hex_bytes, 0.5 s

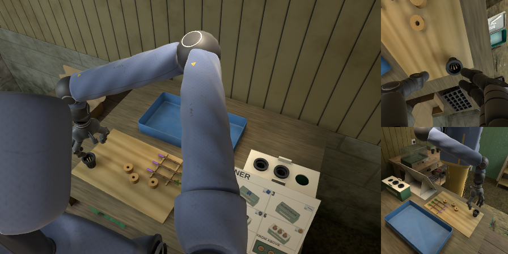R -422 928 754, -11 98 18, -81 2 -59, 70, tips 0 -47 176, 15 46 178, -15 45 178. Base. Camera 1068, -1 74 68, 100 1 0

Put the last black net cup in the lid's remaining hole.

78F9438957C683380E89D800800800800800800800800800800800800
